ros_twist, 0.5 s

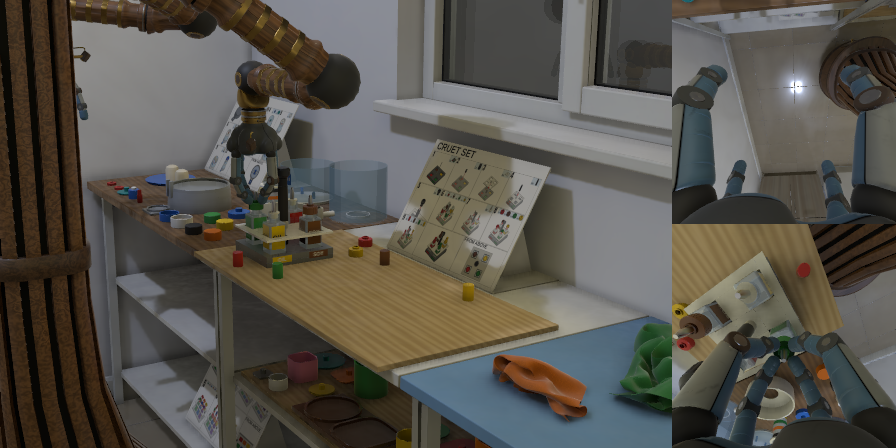R 454 89 153, 0 -1 -100, -27 96 -1, 24, tips 0 -22 179, 22 0 178, 0 22 179, -22 0 178. L 111 655 310, 0 0 -100, 66 -75 0, 195, tips 0 110 179, 110 0 179, 0 -110 179, -110 0 179. Base. Camera -548 -2062 698, 48 84 -25, 87 -49 0

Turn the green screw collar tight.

right_twist: {linear: {x: 0.000, y: 0.000, z: 0.008}, angular: {x: 0.01, y: -0.01, z: -1.07}}
right_gripper: {position: 0.024}
right_thumb: {thumb_x: 0.000, thumb_y: 0.000, thumb_z: 0.000}
right_index: {index_x: 0.000, index_y: 0.000, index_z: 0.000}
right_middle: {middle_x: 0.000, middle_y: 0.000, middle_z: 0.000}
right_ring: {ring_x: 0.000, ring_y: 0.001, ring_z: 0.002}
left_twist: {linear: {x: -0.001, y: 0.000, z: 0.000}, angular: {x: 0.00, y: 0.00, z: 0.00}}
left_gripper: {position: 0.195}
left_thumb: {thumb_x: 0.000, thumb_y: 0.000, thumb_z: 0.000}
left_index: {index_x: 0.000, index_y: 0.000, index_z: 0.000}
left_middle: {middle_x: 0.000, middle_y: 0.000, middle_z: 0.000}
left_ring: {ring_x: 0.000, ring_y: 0.000, ring_z: 0.000}
cmd_vel: {linear: {x: 0.000, y: 0.000}, angular: {z: 0.000}}
